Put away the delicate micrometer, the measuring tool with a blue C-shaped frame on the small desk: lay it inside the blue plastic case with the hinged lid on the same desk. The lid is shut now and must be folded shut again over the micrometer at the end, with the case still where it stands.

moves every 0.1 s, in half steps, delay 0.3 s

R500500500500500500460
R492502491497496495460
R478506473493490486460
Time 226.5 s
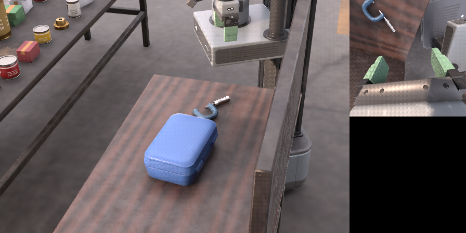C536 R535677605500600501481499598094e545594682

R459516453487484478500
R442526436480478469462
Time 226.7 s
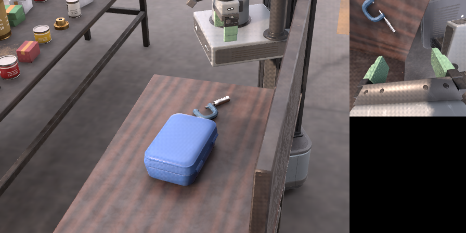C536 R534677604503600499479502598093e545595682

R430532428471474466500
R424532425466476470500
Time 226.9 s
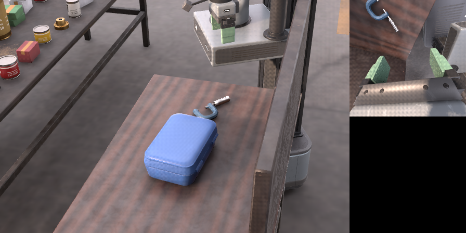C536 R529679598513599494473509596075e542596678

R423530424460480476500
R421530423455482482500
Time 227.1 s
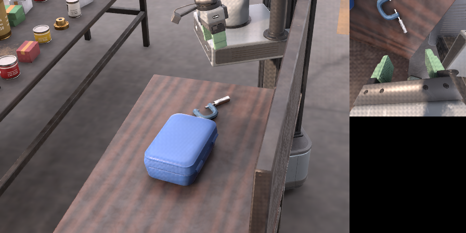C536 R523682592524596488467520592062e537599671

R421528423452486487500
R423528421451490492500
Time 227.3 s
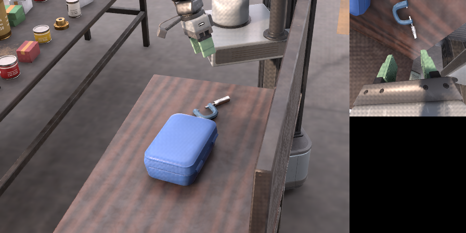C536 R513686581537589474462540584051e530604664

R424530417449496498500
R425530415449500503500
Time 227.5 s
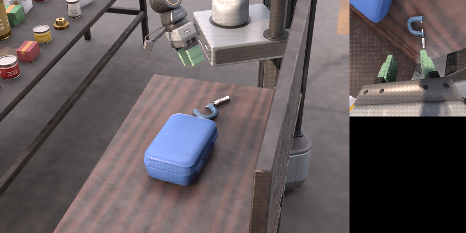C536 R507688575541584464461552576051e523609659

R428530415450504509500
R431532412453508514500
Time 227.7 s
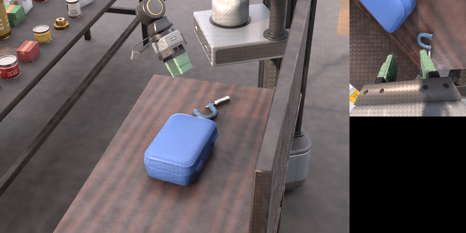C536 R496693564543572446460569561051e517616654

R436536412457512518500
R444540413460516521500
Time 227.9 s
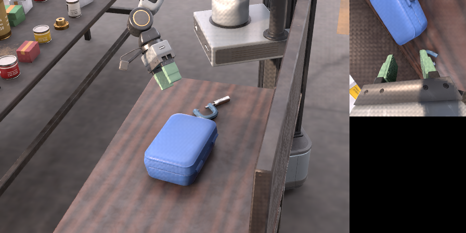C536 R490695557541565436459576551051e512623650

R459538429469516520500
R478534449477512517500
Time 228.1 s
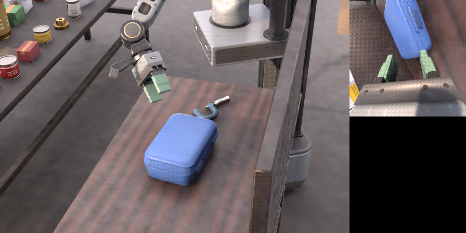C536 R482700545532554423455581538051e509631646

R493522472485508511500
R499510489
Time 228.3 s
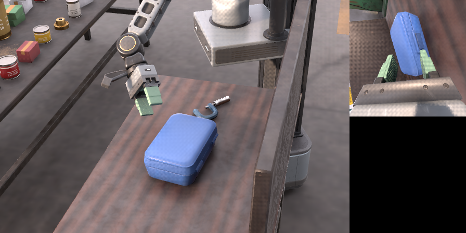C536 R478704539526549417452581533051e507639642

hold
hold
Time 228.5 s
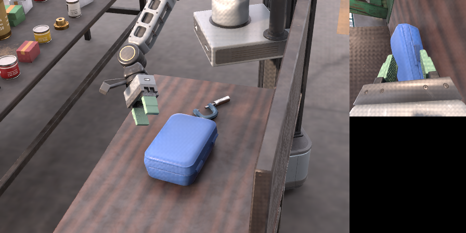C536 R477706535521545413449581529051e507642641

hold
hold
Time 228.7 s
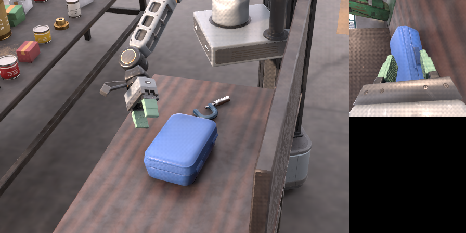C536 R477706535521545413449581529051e507642640

R501498499
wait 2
R503500500
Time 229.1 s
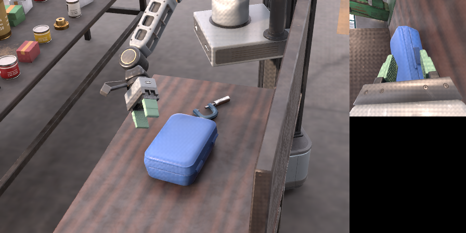C536 R477706535521545413449581529051e507642640

R512508495
R522516490
R529520488
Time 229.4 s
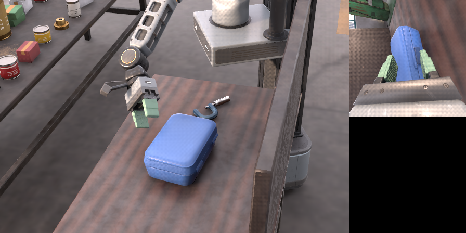C536 R477706535521545413449581529051e507642640

R529518488
R525512490
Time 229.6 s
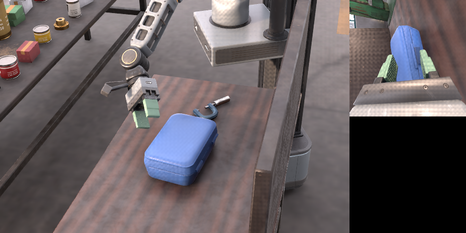C536 R480708534521545413449581529051e508643639

R521506492
R512494495
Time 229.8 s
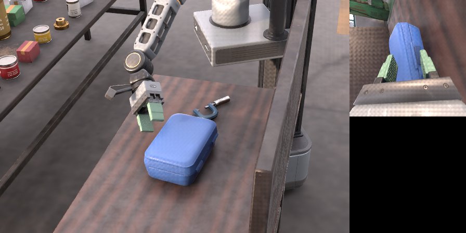C536 R482710533521545413449581529051e510644638

R505484497
R504476498502500504500
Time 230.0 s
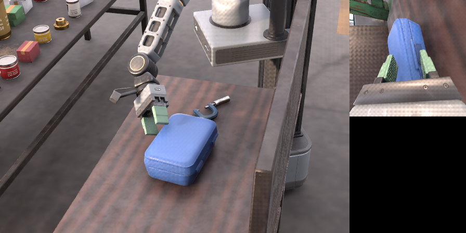C536 R485711532521545413449581530051e511644638

R504472498503500508500
R507470498505500512500
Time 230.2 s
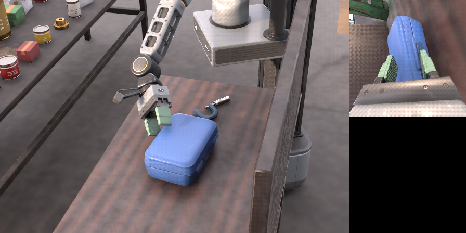C536 R486709531521545413449581530051e511643638

R510466495507500517500
R517458493510500522500
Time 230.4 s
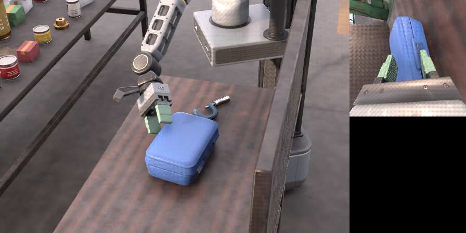C536 R486707531519547414447579531051e512640638

R521454492515500529500
R525452490516500533500
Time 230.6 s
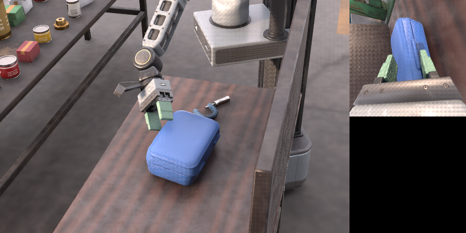C536 R487703531516550415442575532051e514637639

R529454488515500534500
R533456487513500533500
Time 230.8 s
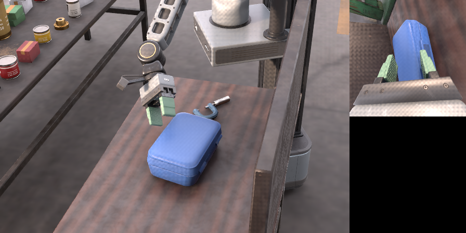C536 R490698530511555418434566536051e517633640

R539460483515500534500
R540464482515498534500
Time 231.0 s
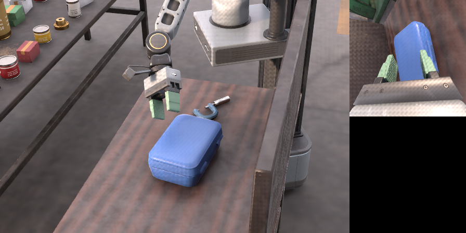C536 R492694529505560420428558539051e521629640

R543468482512498535500
R544474483513498533500
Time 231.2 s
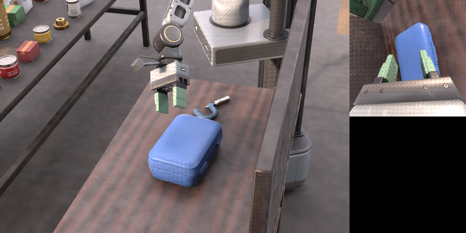C536 R496690527498564423422546541051e526627640

R546478482515496534500
R543484482515496534500
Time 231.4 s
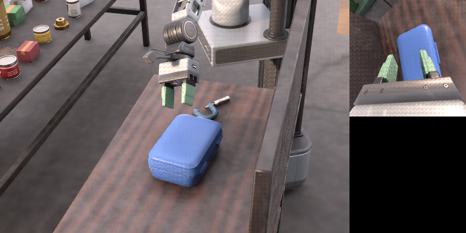C536 R502685525487568427415530543051e530626639

R541492483513496533500
R541496483512496532500
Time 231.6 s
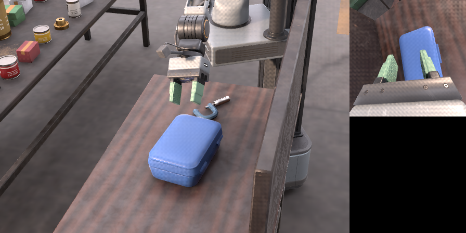C536 R507683523480569431411517543051e534627638

R541500483512496526500
R541504483507496514500
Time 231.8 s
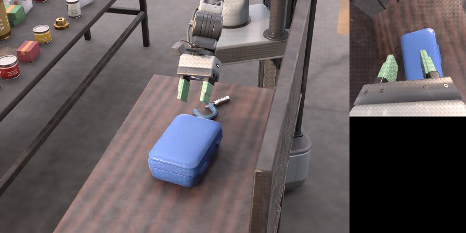C536 R510682521474570433409507542051e537629636

R539508483502498504500
R525504490
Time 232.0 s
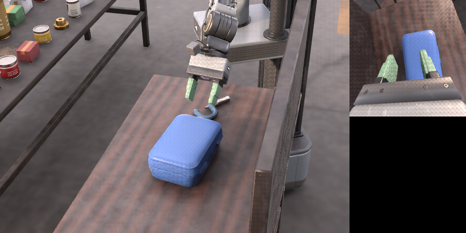C536 R516681519466569437409492540051e541632634

hold
hold
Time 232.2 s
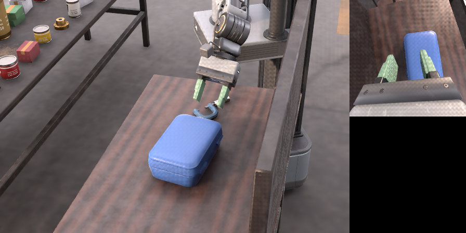C536 R519682518465569437409490539051e543634632

hold
hold
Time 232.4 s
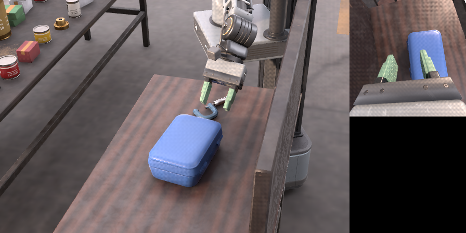C536 R522682517465569437409490539051e544635632

hold
hold
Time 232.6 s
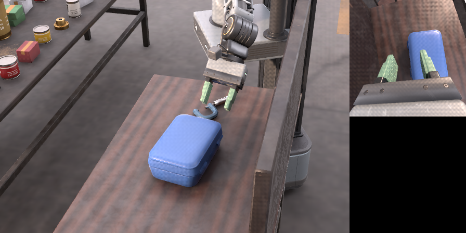C536 R521682517465569437409490539051e543634632

R497500500
hold
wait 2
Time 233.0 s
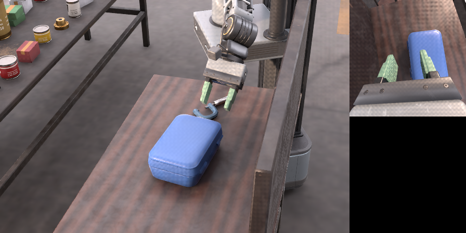C536 R521682517465569437409490539051e543634632

R488504508508502491503
R474510517516502479500
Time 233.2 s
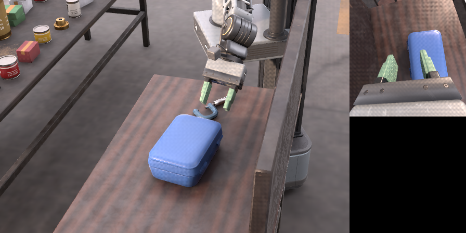C536 R521682517465569437409490539051e543635632

R455520527520502462500
R443528538524502449500
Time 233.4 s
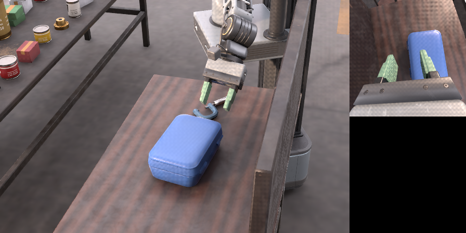C536 R519683518468573440409493540051e542635632

R437530541520502441500
R439530539510502437500
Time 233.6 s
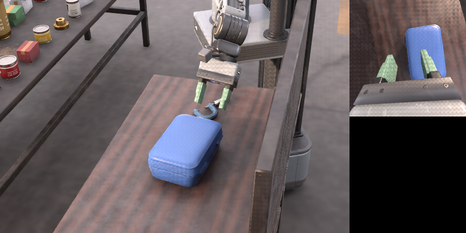C536 R514686521480582447409504541054e538636631

R439530536500502436500
R436526534490504435500
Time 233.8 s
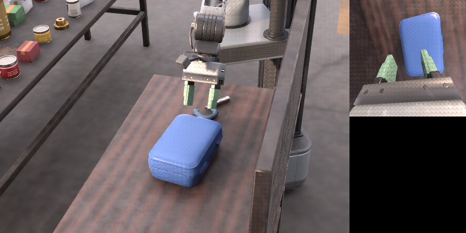C536 R509688525494587452411517542054e531640631

R435526528481508437500
R435526522472512444500
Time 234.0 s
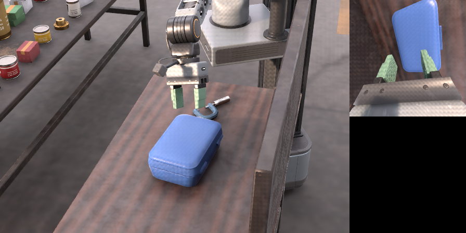C536 R501692529519585451420543543054e523643632

R437534517464520450500
R444540512459526456500
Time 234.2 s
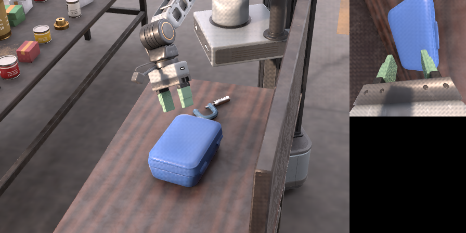C536 R495694532533578446430558542054e515645635

R461550505457532464500
R476556500459536471500
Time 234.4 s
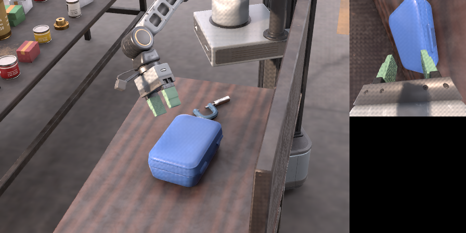C536 R487699534543558431450579536054e509647637

R489546498468532482500
R496532496477524490500
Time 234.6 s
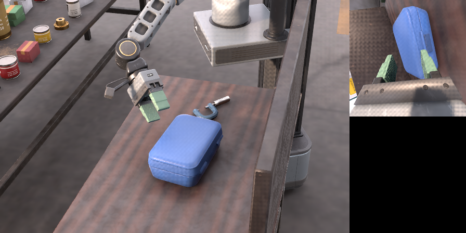C536 R483705534540541418465589528054e506647639

R501514496488514495500
hold
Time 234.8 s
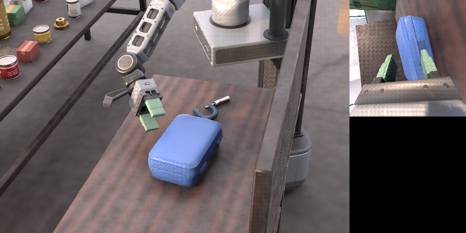C536 R482708534534532411472593523054e506649639

hold
R500500500
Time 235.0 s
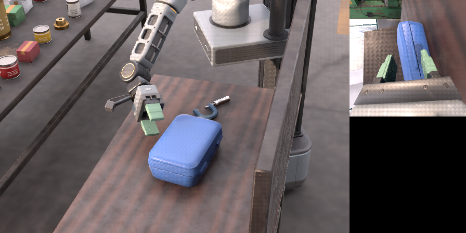C536 R482711534529527408475595520054e506650638

R501500499
R507502495
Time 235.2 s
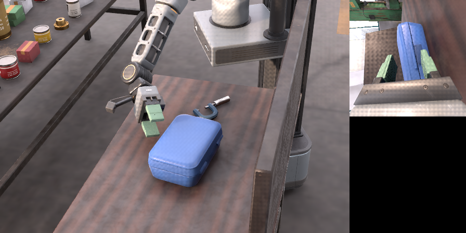C536 R482710533529526408475595519054e506649638

R512504492500498500500
R514504491
R512502492
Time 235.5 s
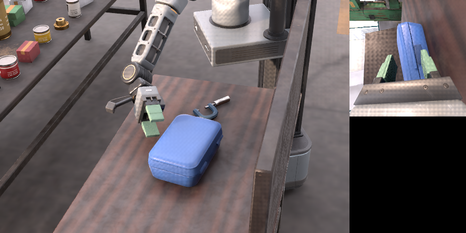C536 R483711533529526408475595519054e506650638

R514500493
R511500496
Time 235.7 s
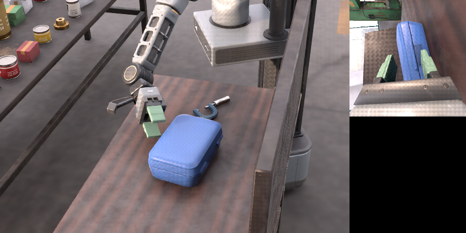C536 R484711532529526408475595519054e507650637

R507498498
hold
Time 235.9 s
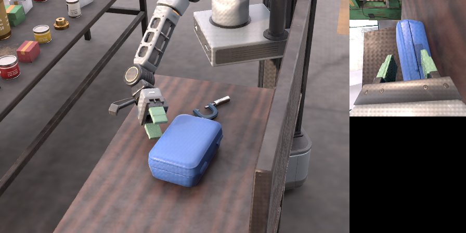C536 R486711531530526408475595519054e508650637

hold
hold
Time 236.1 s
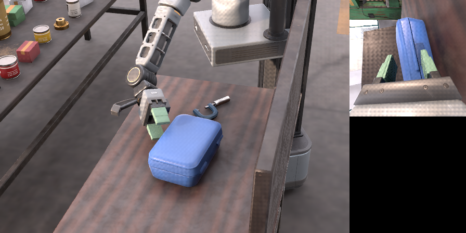C536 R486711531529526408475595519054e508650637

R500496500
R501492499
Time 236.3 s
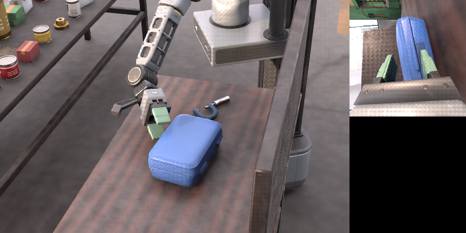C536 R487711531529526408475595519054e508650637

R503490500
R503488500
R500486500
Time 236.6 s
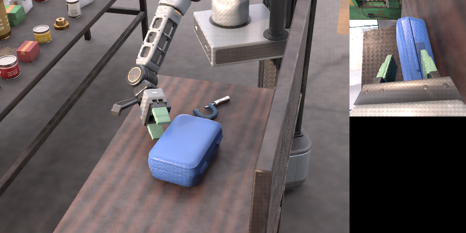C536 R487710531529526408475595519054e508650637

R500488500
R500488500
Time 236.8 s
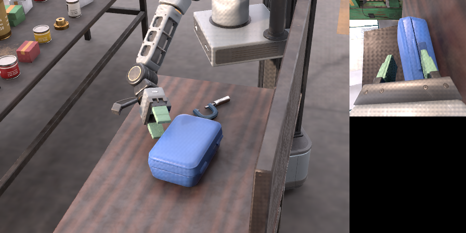C536 R487710531529527408475595519054e508649637

R500490500
hold
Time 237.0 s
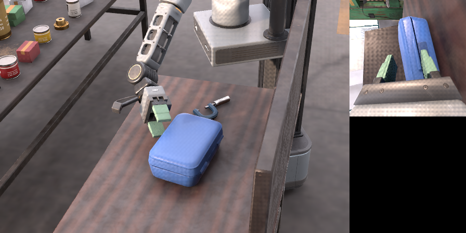C536 R487708531529526408475595519054e509648637

hold
hold
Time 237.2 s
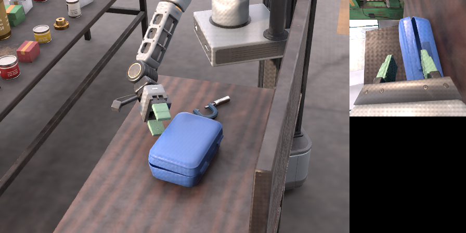C536 R487707531529526408475595519054e509647637

R503494500502502504500
R506486500505502510500
